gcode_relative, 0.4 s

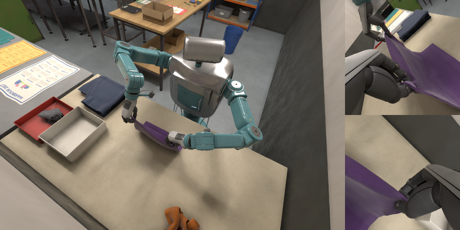R 586 -120 993, -22 -1 -97, 97 0 -22, 0, tips 15 42 123, 20 56 125, 4 54 125. L 578 123 966, 1 -14 -99, -10 98 -14, 0, tips 18 -42 123, 23 -57 125, 5 -52 122. Base. Camera 923 282 1684, -55 -29 -79, -54 84 7

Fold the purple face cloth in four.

T1 G91 G1 X22.2 Y0.1 Z-26.3 A0.1 B0.7 C0.0 S0.0
T2 G91 G1 X20.1 Y-0.1 Z-23.3 A0.4 B0.0 C1.2 S0.0
